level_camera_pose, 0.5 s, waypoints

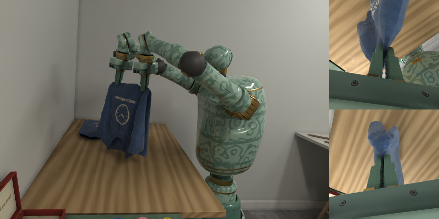R -221 139 1278, -12 99 8, 66 2 75, 3. L -79 138 1154, 1 99 13, 65 -10 75, 7. Base. Camera 1319, 2 19 98, 99 -11 0
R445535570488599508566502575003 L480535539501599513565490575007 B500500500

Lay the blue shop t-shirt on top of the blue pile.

R432535563474596504517501599000 L478534554489596524516478596004
